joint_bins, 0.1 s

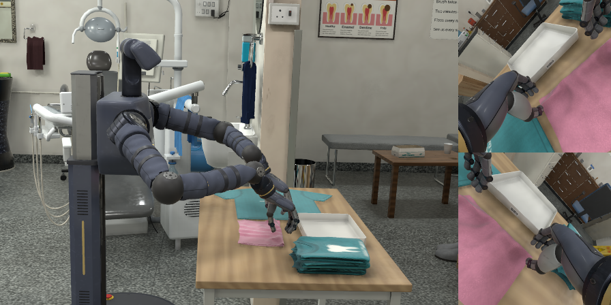R joints 52 57 -58 101 53 -60 31, 583 -277 58, 0 0 -100, 98 21 0, 31, tips 15 24 124, 21 70 125, 4 70 126, -13 71 122, -28 73 109. L joints 76 9 -90 83 43 -71 70, 587 -71 55, -1 0 -100, -98 20 1, 31, tips 15 -24 124, 21 -70 125, 4 -70 126, -12 -70 121, -28 -72 109. Torso joints 556. Base. Camera 378 -2135 705, 1 98 -21, 100 -1 3

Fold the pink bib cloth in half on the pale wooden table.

128 127 128 128 123 127 134 83 128 128 128 128 128 128 128 128 128 128 128 128 128 128 128 129 126 126 126 127 126 133 81 128 128 128 128 128 128 128 128 128 128 128 128 128 128 128 128 128 128 128
